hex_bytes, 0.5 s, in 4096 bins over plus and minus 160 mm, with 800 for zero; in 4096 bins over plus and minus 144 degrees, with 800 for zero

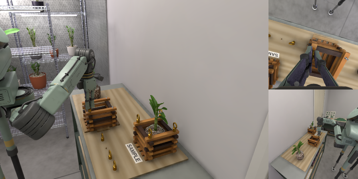R -217 465 842, 0 100 0, -63 0 78, 5. Base. Camera 1454, 1 41 91, 100 -2 0

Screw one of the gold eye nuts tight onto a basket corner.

80F8027FF8037FFB3CFFF800800800
